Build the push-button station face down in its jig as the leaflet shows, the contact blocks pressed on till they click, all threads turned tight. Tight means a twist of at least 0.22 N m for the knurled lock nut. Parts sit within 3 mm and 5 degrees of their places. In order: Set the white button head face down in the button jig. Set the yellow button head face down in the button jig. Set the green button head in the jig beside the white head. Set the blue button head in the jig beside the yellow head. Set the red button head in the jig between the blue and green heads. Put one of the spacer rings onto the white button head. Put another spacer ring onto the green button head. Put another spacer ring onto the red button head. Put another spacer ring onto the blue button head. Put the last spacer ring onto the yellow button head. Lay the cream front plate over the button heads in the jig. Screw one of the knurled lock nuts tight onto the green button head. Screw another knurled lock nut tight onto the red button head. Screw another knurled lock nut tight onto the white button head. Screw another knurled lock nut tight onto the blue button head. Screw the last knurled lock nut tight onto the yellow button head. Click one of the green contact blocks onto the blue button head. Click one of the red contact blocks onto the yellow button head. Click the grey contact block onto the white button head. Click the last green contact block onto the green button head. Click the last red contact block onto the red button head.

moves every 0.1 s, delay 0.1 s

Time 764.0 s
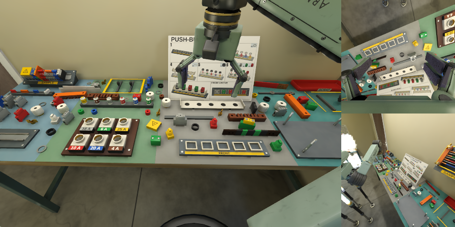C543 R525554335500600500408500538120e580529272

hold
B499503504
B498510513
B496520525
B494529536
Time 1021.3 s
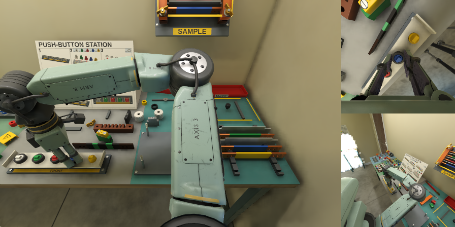C543 R423604318500600500558500419030e512543332

R500500500499439500500
R499500499499437500500e496523508
R499500500500437500500
R500500500500438500500
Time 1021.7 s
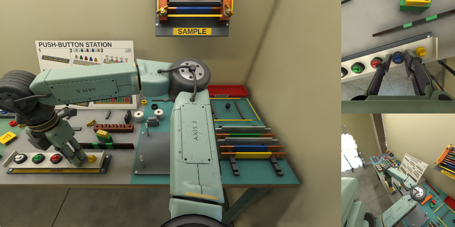C543 R423604318500600500598500483035e511550335

R500500500500438501500
R500500500500437501500
R500501500500437500500e499507502
R500500499500437500500e499500500
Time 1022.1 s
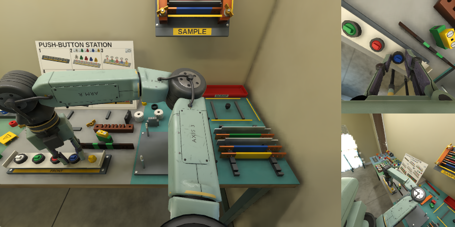C543 R423604318500600500583500556035e510557337

R500500500500437500500
R500500500500437501500e501500500
R500500500500436501500
R501500500500438500500e500500500
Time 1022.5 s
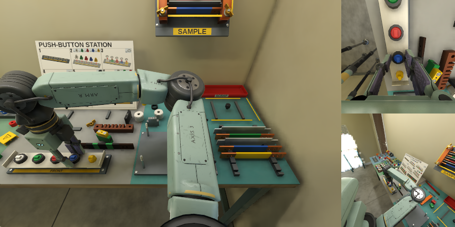C543 R423604318500600500509500600035e510558337

R500500500500437500500e501496499
R500500500500437500500
R500500500500438500500e499500500
R500500500500438500500e501499500
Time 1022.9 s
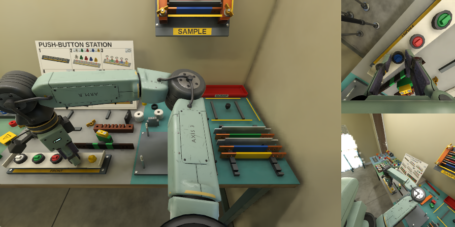C543 R423604318500600500421500561035e510558337

R500500501500438500500
R500500500499438500500e501500500
R500501500499438500500e501496499
R500500500500441501500
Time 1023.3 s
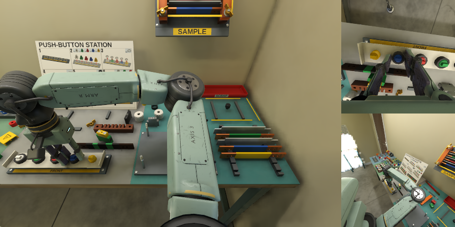C543 R423604318500600500402500478035e510558337

R500500500500458501500
R500500500500479500488
R500500500500496500500
R500500500500507500500
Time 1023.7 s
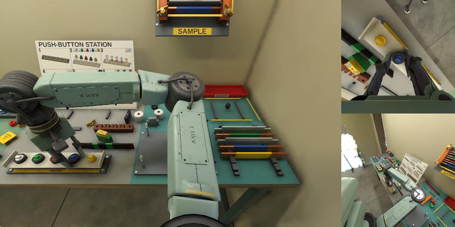C543 R423604318500600500431500428035e510559337

R500500500500527500500
R500500500500546499500
R500500500500556499500
R500500500500559500490
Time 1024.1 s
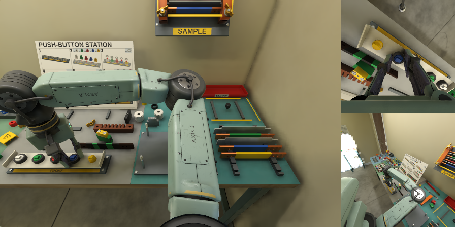C543 R423604318500600500412500453030e510557337

R500500500501559500500
R500500500500557499500
R500500500500558499500
R500500500500559500500e502485495
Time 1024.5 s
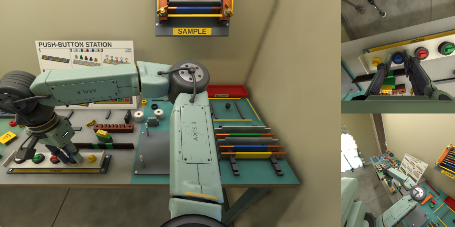C543 R423604318500600500405500532030e511549335

R501500500501558500500e501497499
R501499500500557499500
R501499500500557499500e499503501
R500499500500558499500
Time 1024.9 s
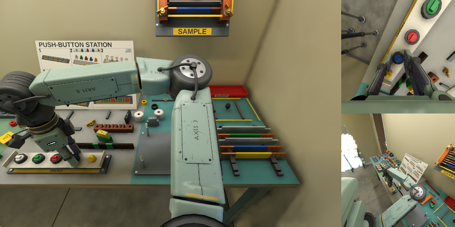C543 R423605318499600500450499587030e512546333

R500500500500559499500e499502501
R500500500500559499500e499502501
R501500500500557500500e500501500
R501499500500557500500e500503501
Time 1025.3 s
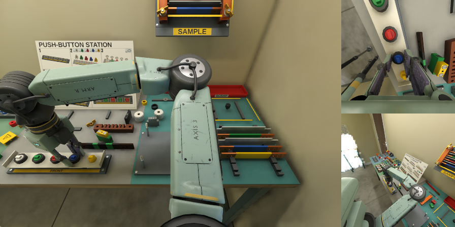C543 R422605318500600500540500592030e512547334

R501499500500558499500
R501499500500559499500e499499500
R501499500500558500500e501500500
R501499500500555500500
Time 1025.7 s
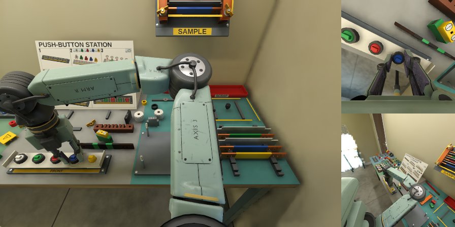C543 R423605318500600500594500535030e512546333

R500499500499536500500
R500499500500516500500
hold
hold
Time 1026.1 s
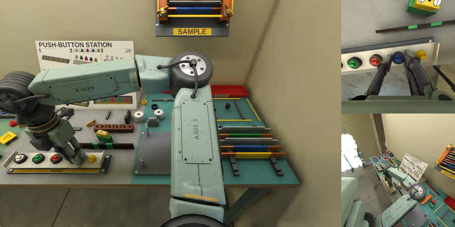C543 R423605318500600500599500485030e512544333

hold
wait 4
R500499500499523500500e499511504
R500499500499544499500
R500499500500556500500e500490496
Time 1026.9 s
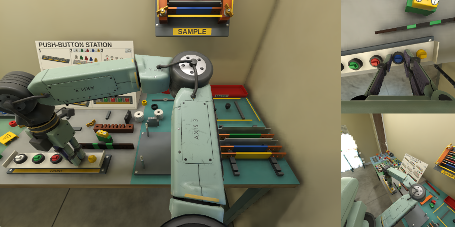C543 R423605318500600500598500483030e512545333

R500499499500554500500
R500499500500537500500
hold
hold
